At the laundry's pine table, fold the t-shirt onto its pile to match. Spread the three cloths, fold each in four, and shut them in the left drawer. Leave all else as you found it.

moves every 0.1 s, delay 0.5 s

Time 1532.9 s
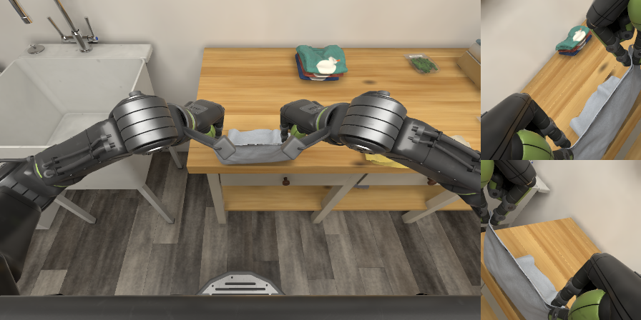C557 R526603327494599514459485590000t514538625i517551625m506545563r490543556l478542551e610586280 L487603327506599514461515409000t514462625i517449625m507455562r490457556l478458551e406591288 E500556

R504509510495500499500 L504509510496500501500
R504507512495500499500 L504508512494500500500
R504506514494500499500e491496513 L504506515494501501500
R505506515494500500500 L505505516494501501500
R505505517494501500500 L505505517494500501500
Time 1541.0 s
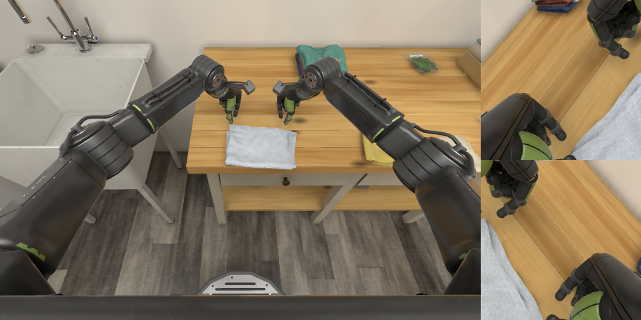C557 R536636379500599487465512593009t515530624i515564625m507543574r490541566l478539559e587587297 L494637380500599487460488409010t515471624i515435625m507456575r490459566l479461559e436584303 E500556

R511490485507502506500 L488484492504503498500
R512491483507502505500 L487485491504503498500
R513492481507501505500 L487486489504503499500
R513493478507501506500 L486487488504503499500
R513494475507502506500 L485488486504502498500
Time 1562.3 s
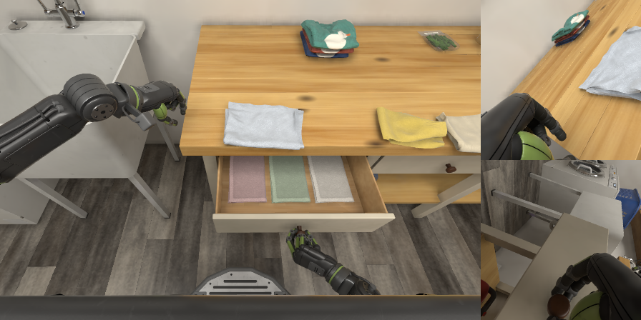C557 R547681295500538593400500500020t514529624i522565625m505562625r490543556l478542551e583615192 L460612354514597521445525421010t515471624i515435625m507456575r490459566l479461559e384581272 E500556

R499500488
R499500490
hold
hold
hold
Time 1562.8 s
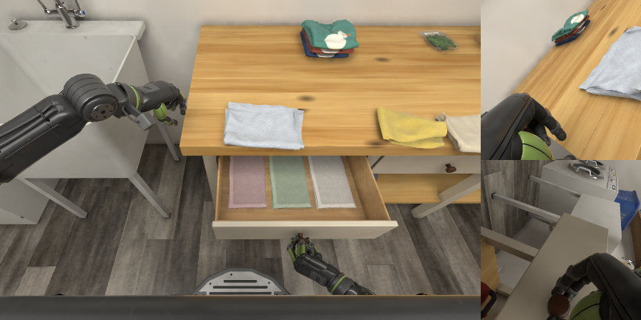C557 R547681290500538593400500500020t514529624i522565625m505562625r490543556l478542551e582614189 L460612354514597521445525421010t515471624i515435625m507456575r490459566l479461559e384581272 E500556

R499500493
R499500492
R499500491
R499500489
R499500488
R499500487
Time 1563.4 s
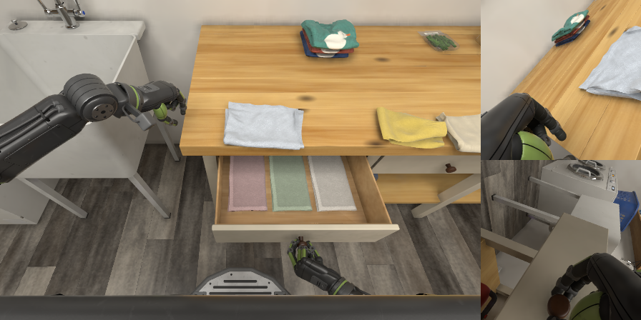C557 R547681288500537593400500500020t514529624i522565625m505562625r490543556l478542551e581613187 L460612354514597521445525421010t515471624i515435625m507456575r490459566l479461559e384581273 E500556

R499500488
R499500489
R499500490
hold
hold
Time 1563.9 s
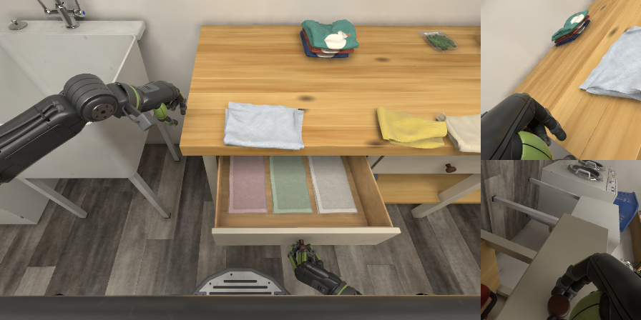C557 R547681285500537593400500500020t514529624i522565625m505562625r490543556l478542551e581612186 L460612354514597521445525421010t515471624i515435625m507456575r490459566l479461559e384581273 E500556

hold
R499500493
R499500491t502537483i498477491
R499500489
R499500487
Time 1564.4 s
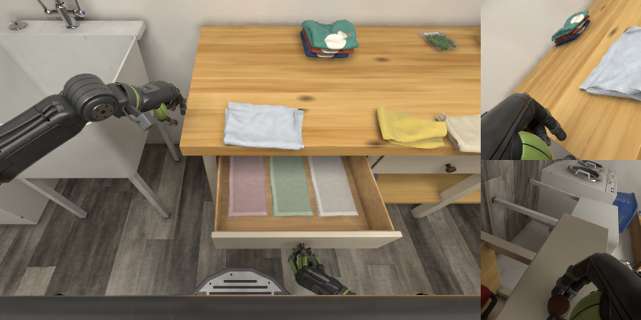C557 R547681283500537593400500500020t514529624i522565625m505562625r490543556l478542551e580611184 L460612354514597521445525421010t515471624i515435625m507456575r490459566l479461559e384581273 E500556

R499500486
R499500486
R499500488
R499500490
hold
hold
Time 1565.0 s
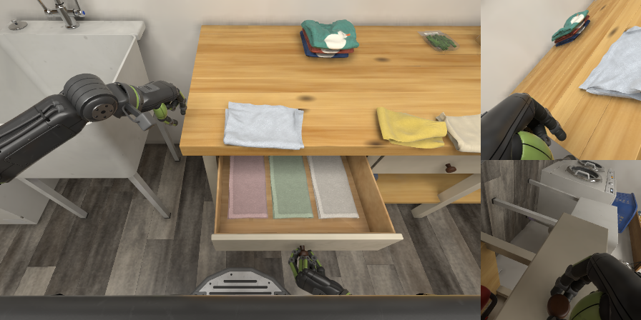C557 R547681281500537593400499500019t514529624i523564625m505562625r490543556l478542551e579610182 L460612354514597521445525421010t515471624i515435625m507456575r490459566l479461559e384581273 E500556

hold
R499500495t500520493i499488496m500492496
R499500496t501500500i500499500m500499500
R499500497t500498500i500502500m500502500
R500500498t500497500i499505500m500504500
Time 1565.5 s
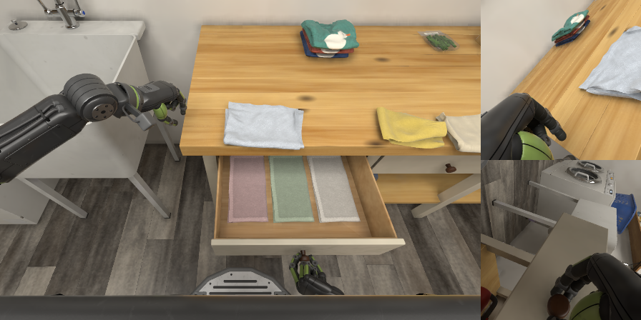C557 R547681278500537593400499500020t514529624i524564625m505562625r490543556l478542551e578609181 L460612354514597521445525421010t515471624i515435625m507456575r490459566l479461559e384581273 E500556

R501501499t500492500i500511500m500511500r500499502l500499501
R501501500t500486499i500513500m501518499r500496504l501497503
Rt500489500i500509500m501513500r500499505l501498505
Rt500495500m501505500r500499503
Rr500501504l500500502
Rt501501500l500500502
Rr500500503
Rt500501500l500500502
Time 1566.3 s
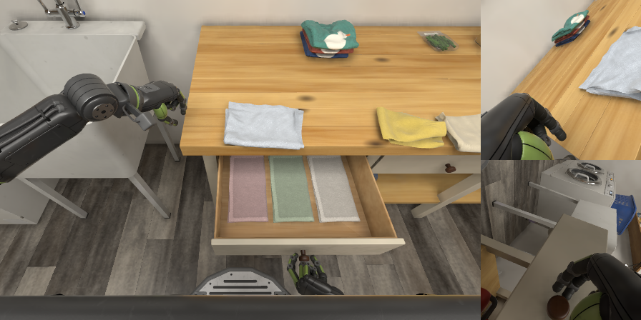C557 R547681278499537593400500500042t515518624i524575625m505575625r490542558l478540552e579609181 L460612354514597521445525421010t515471624i515435625m507456575r490459566l479461559e385581273 E500556

Rr500500502
Rr500499501l500500502
Rr500499501
Rl501500501
hold
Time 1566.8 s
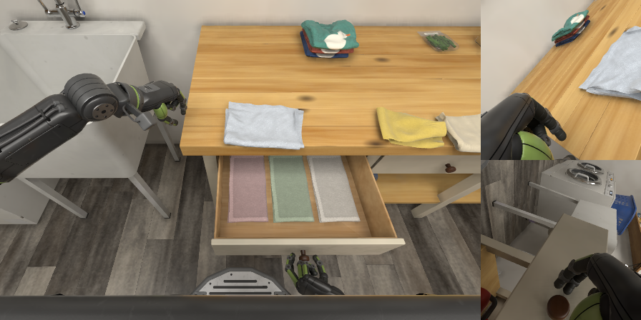C557 R547681278499537593400500500050t515514624i524579625m506580625r490541565l478539558e579609181 L460612354514597521445525421010t515471624i515435625m507456575r490459566l479461559e385581273 E500556

R501498496
R501495491
R501491486
R500487484
R500481488497502501500e502484486
R500476495495504503500
R501471499493505504500
R500468500492506504500
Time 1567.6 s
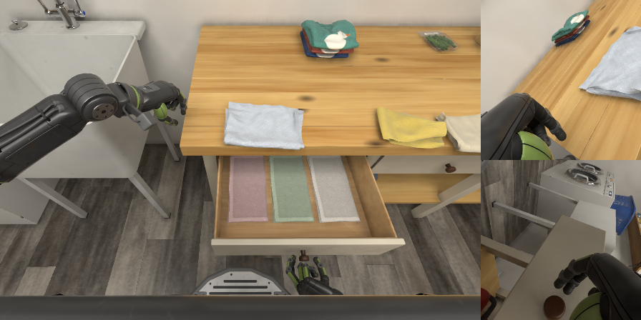C557 R547679276499538593400500499050t515514624i524579625m506580625r490540566l479539559e579607180 L460612354514597521445525421010t515471624i515435625m507456575r490459566l479461559e385581273 E500556

R500467500492506504500
R500468499493506504500
R501471499493506505500
R501475500493507506500
R500478502493507509500
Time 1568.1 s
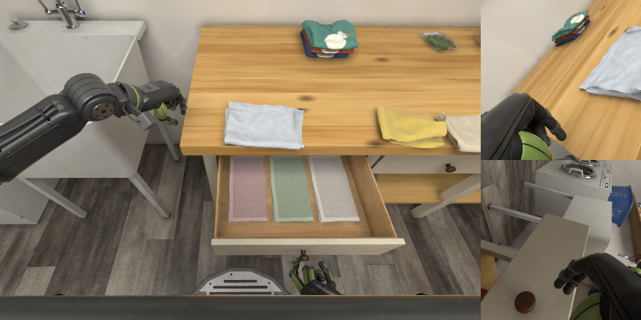C557 R547667272503546589400496505050t515514624i524579625m506580625r490540566l479539559e583598173 L460612355514597521445525421010t515471624i515435625m507456575r490459566l479461559e385581273 E500556

R500481504493507511500
R501482507493506512500
R500482510493507512500
R500483514494507512500
R499484516494507512500
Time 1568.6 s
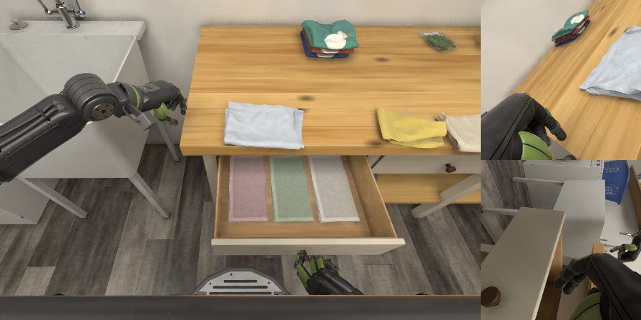C557 R547651273508560579403487520050t515514624i524579625m506580625r490540566l479539559e599585174 L460612355514597521445525421010t515471624i515435625m507456575r490459566l479461559e385581273 E500556

R499484519493507512500
R499485521493507512500
R499486523493507512500
R499487526493507513500
R498488528493506513500
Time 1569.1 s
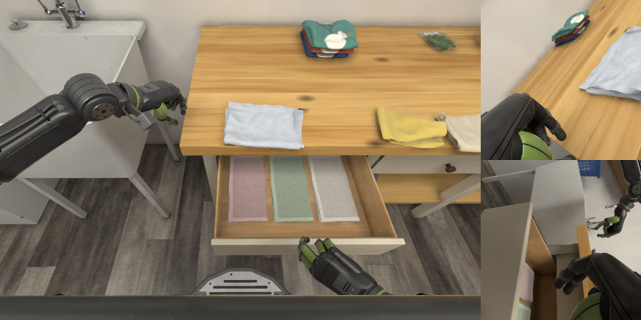C557 R546643278504570571410471533050t515514624i524579625m506580625r490540566l479539559e608583181 L460612354514597521445525421010t515471624i515435625m507456575r490459566l479461559e384581273 E500556

R498490530493506512500
R498491531493507512500
R498493532494507512500
R498495530495506511500
R499497526495505509500
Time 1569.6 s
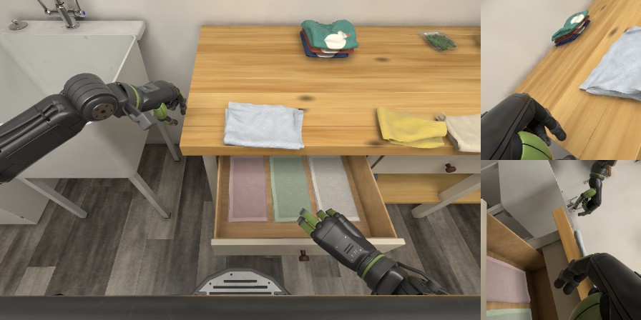C557 R544635292493580559425457550050t515514624i524579625m506580625r490540566l479539559e619588200 L460612354514597521445525421010t515471624i515435625m507456575r490459566l479461559e384581273 E500556

R499498519496504507500
R500499512498503504500
R501499505499501502500
R501500500500500501500
R502500499
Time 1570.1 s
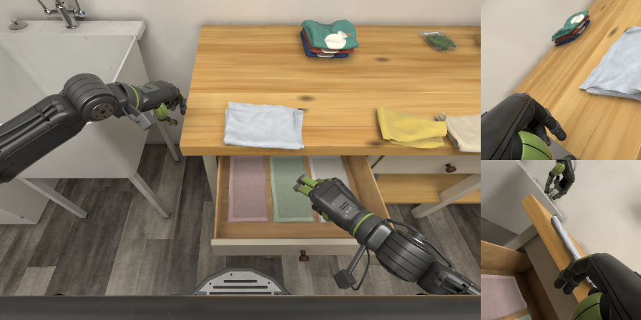C557 R542632307484584551440450562050t515514624i524579625m506580625r490540566l479539559e621595214 L460612354514597521445525421010t515471624i515435625m507456575r490459566l479461559e384581273 E500556

hold
hold
Rt500497501i499504501m500495498
Rt500489501i497513501m499482489
Rt500481500i494520500m499470471
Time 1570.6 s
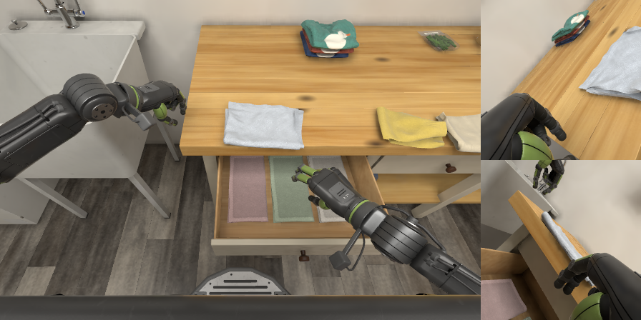C557 R541632312481585549444450566050t515514624i524579625m506580625r490540566l479539559e621598220 L460612354514597521445525421010t515471624i515435625m507456575r490459566l479461559e384581273 E500556

Rt500479498i494520497m500471458
Rt501485498i495512497m501486466
Rt500492498m501496481
Rm501499492
Rt500499500
hold
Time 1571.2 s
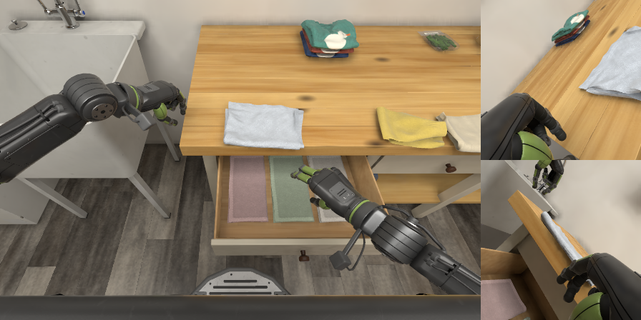C557 R542632312481585549444449566058t515503625i520593627m505559611r490540566l479539559e621597220 L460612354514597521445525421010t515471624i515435625m507456575r490459566l479461559e384581273 E500556

Rt500514502i499492501 L502499498t500509500i500492500
R501499499t500517502i500488501 L503499496501500499500t500510500i500490500
R501497499500501501500i500489500 L505498493502500499500i500492500
R500494499t500509500i500494499 L506497489503499499500
R500492500501501502500t500509499i500492499 L509497486503499498500
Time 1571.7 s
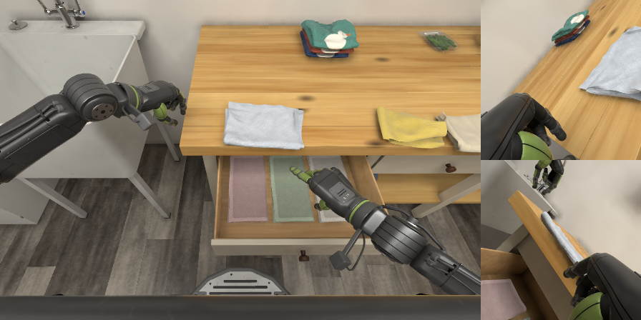C557 R542632312481585549444449566071t515488623i515604624m506543575r490540566l479539559e621598220 L460612354514597521445525421010t515471624i515435625m507456575r490459566l479461559e384581273 E500556

R500491502501501502500t500511500i500489500 L511497485503499498500
R500491502501502502500t500510500i500489500 L512497484504499498500
R500491503501502502500t500501500i500498500 L512498484504498497500
R499491503500501502500t501514498i501486498m500500498r500500499l500500499 L512499484504498497500
R499491504500501502500t500502500i500496500m499500500r500500501l500500501e499504513 L513499485504499498500
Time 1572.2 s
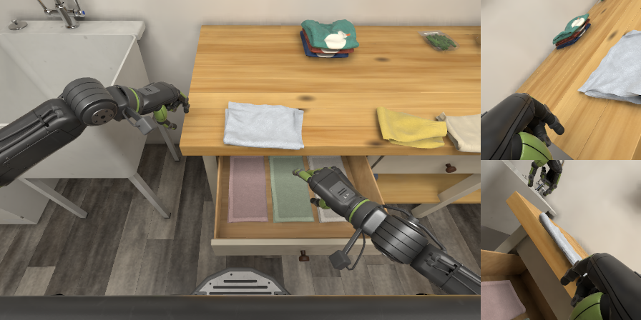C557 R541630312481585549445449566047t515505625i515590626m507543574r490540566l479539559e621598220 L461611352516596524446528421025t515481624i515426625m507456575r490459566l479461559e384581271 E500556

R499492504501502503500t500499500i500499500r500500501l500500501e498505511 L514499487504499498500
R499492504t499497501i499503501m500500501e496508510 L514499488505498497500
R498493505501501502500e494510510 L513500489504498497500
R498493505501501502500t500501500 L513500490504499498500
R498494505500502503500 L515500492504499498500
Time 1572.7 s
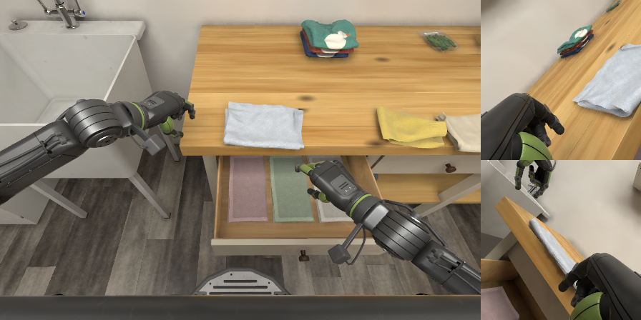C557 R540626314479584551449446567027t515518624i515576625m507543574r490540565l479539559e620599221 L467610344520593531450536422025t515481624i515426625m507456575r490459566l479461559e383585267 E500556

R498494505500502503500 L515500494504498498500
R498494506501501502500 L515500495504498497500
R497494507501501502500 L516501496504499497500
R497495508501501502500 L517501497504499498500
R496495509501501503500 L519502498504499499500
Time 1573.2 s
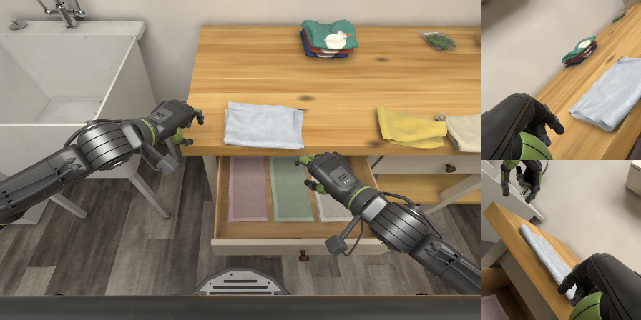C557 R538621318477582552452444568025t515519625i515575626m506543574r490540566l479539560e619601224 L473609339523589538454545424025t515481624i515426625m507456575r490459566l479461559e385591265 E500556

R496495510501501503500 L520503498504499499500
R496495511501501503500 L520504498504499498500
R495496512 L520505498504499498500
R495497512501500502500 L520505498503499498500
R495496512502501503500 L518505499503499498500
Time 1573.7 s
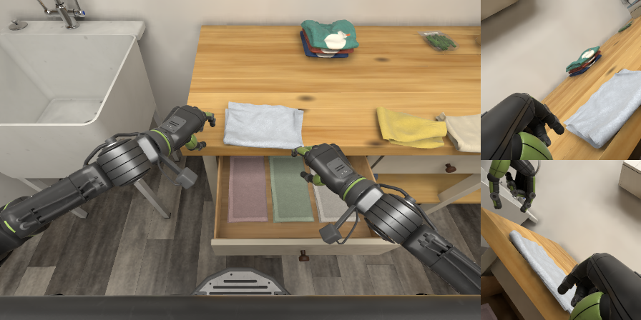C557 R536618322475581553457441568025t515519625i515575626m506543574r490540566l479539560e616605228 L481609337526585545458553426025t515481624i515426625m507456575r490459566l479461559e392600265 E500556

R496496512502501503500 L516506500504500498500e510509498
R496498512501501502500 L514507499504500498500
R497499511501500502500 L510507500503499499500
R498501510501500502500 L508507501503499499500
R499505509 L506509502
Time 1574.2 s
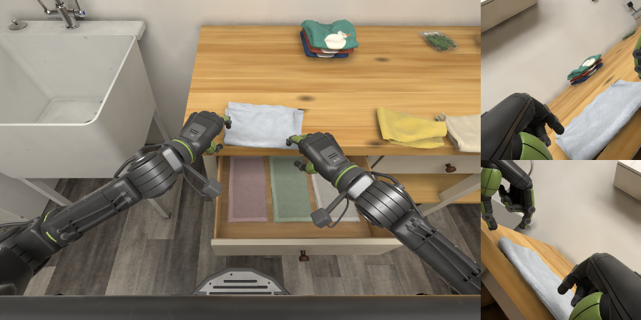C557 R533616329472579555460439568025t515519625i515575626m506543574r490540566l479539560e612609234 L492612337528581552461559429025t515481624i515426625m507456575r490459566l479461559e402610265 E500556

R499509508 L505511504
R500512507 L504511505
R501511505 L503510504
R501508503 L502507502
R501506501 L501504501
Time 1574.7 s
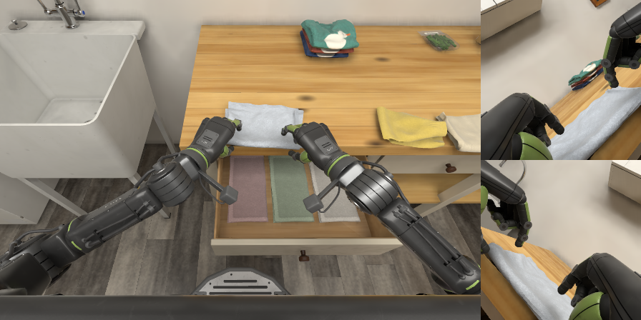C557 R530615335469576557463436567025t515519625i515575626m506543574r490540566l479539560e608612239 L498615338530577557464564432025t515481624i515426625m507456575r490459566l479461559e408615263 E500556

R501503500
hold
L501500499
hold
hold
